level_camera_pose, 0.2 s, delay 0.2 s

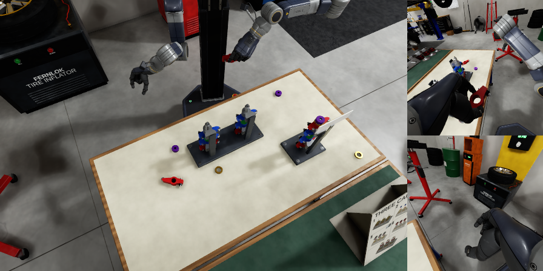R -317 894 759, -27 88 -38, -81 0 59, 33, tips 15 14 124, 15 79 126, 6 44 74, -10 40 66, -21 39 60. L 109 812 865, -40 89 21, 47 0 88, 18, tips 15 -23 124, 15 -68 125, 6 -45 63, -10 -43 56, -22 -42 51. Base. Camera 1094, -2 87 50, 100 2 0
R421724440473588462419500559033t500500500i500500500m500500500r500500500l500500500 L527703466460589521547500588018t500500500i500500500m500500500r500500500l500500500 B500500500

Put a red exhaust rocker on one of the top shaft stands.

R421723440473588462419500559033m499500500 L527703467460589521547500588003t502483496i503516496r500501500l501501501 B510494508
